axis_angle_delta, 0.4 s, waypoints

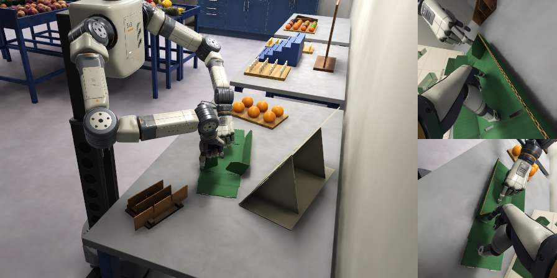R 481 -234 917, -2 -21 -98, 9 97 -21, 45, tips 15 5 122, 15 87 122, 6 44 74, -10 41 66, -21 39 60. L 515 -35 864, 22 0 -98, -5 100 -1, 70, tips 14 12 122, 15 -102 125, 6 -44 74, -10 -40 66, -22 -39 60. Base. Camera 700 -1262 1624, -17 85 -50, 97 22 4

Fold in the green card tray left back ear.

right position: -1.9 3.3 -0.4; rotation: 0.39 0.92 -0.02 0.2; gripper: 4.7; thumb: -0.2 0.0 0.0; index: -0.1 0.3 0.0; middle: 0.0 0.0 0.0; ring: 0.0 0.0 0.0; little: 0.0 0.0 0.0
left position: 0.1 0.4 -1.3; rotation: 0.74 0.44 0.51 1.2; gripper: 5.5; thumb: 0.6 -0.4 0.1; index: 0.0 1.0 0.2; middle: 0.0 0.0 0.0; ring: -0.1 0.0 0.0; little: 0.1 0.0 0.0
base: 0.0 0.0 0.0
